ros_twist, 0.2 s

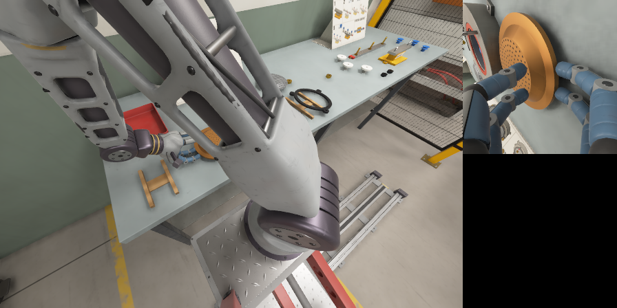R 645 63 34, 4 -76 -65, -2 65 -76, 34, tips 19 -23 147, 18 27 147, -18 28 147, -18 -23 147. Base. Camera 283 151 490, 48 -31 -82, -54 -84 0

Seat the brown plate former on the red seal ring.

twist: {linear: {x: 0.000, y: 0.003, z: 0.004}, angular: {x: -0.37, y: -0.01, z: 0.00}}
gripper: {position: 0.018}
thumb: {thumb_x: 0.000, thumb_y: 0.000, thumb_z: 0.000}
index: {index_x: 0.000, index_y: -0.013, index_z: 0.002}
middle: {middle_x: 0.000, middle_y: -0.008, middle_z: 0.001}
ring: {ring_x: 0.000, ring_y: 0.000, ring_z: 0.000}
cmd_vel: {linear: {x: 0.000, y: 0.000}, angular: {z: 0.00}}
